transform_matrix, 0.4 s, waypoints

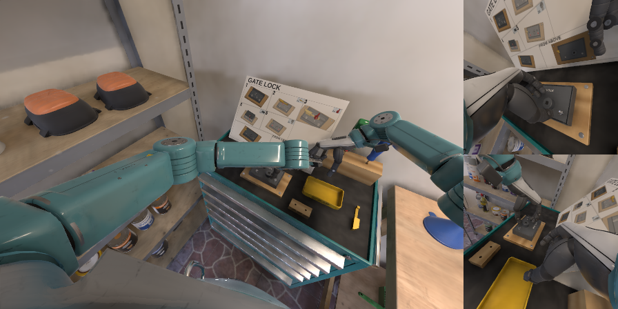R 539 -185 92, -39 16 -91, 38 93 0, 48, tips 15 4 124, 15 90 126, 6 44 75. L 502 -22 63, -1 0 -100, -88 -47 1, 38, tips 15 -20 124, 24 -73 125, 6 -73 125. Base. Camera 107 21 543, 66 18 -73, 26 -97 0
right matrix: -0.839 0.379 -0.390 0.539 0.346 0.925 0.156 -0.185 0.420 -0.004 -0.908 0.092; gripper: 0.048; thumb: 0.015 0.004 0.124; index: 0.015 0.090 0.126; middle: 0.006 0.044 0.075
left matrix: 0.466 -0.885 -0.006 0.502 -0.885 -0.466 -0.002 -0.022 -0.001 0.006 -1.000 0.063; gripper: 0.038; thumb: 0.015 -0.020 0.124; index: 0.024 -0.073 0.125; middle: 0.006 -0.073 0.125
base: 0.000 0.000 0.000

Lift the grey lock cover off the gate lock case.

right matrix: -0.839 0.379 -0.390 0.539 0.345 0.925 0.156 -0.185 0.420 -0.004 -0.908 0.092; gripper: 0.024; thumb: 0.015 0.022 0.124; index: 0.015 0.074 0.126
left matrix: 0.462 -0.887 -0.003 0.502 -0.887 -0.462 -0.002 -0.022 0.001 0.003 -1.000 0.051; gripper: 0.039; thumb: 0.015 -0.020 0.125; middle: 0.006 -0.074 0.126
